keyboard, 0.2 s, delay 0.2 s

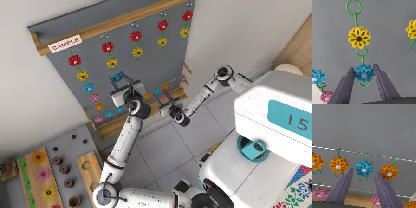R 19 1059 636, -45 38 81, 87 0 49, 52. L -173 741 533, -45 38 81, 87 0 49, 45. Base. Camera 1190, 0 88 47, 100 0 0

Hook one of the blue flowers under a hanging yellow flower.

R> a5 w8 L> a4 f3 w6 x2
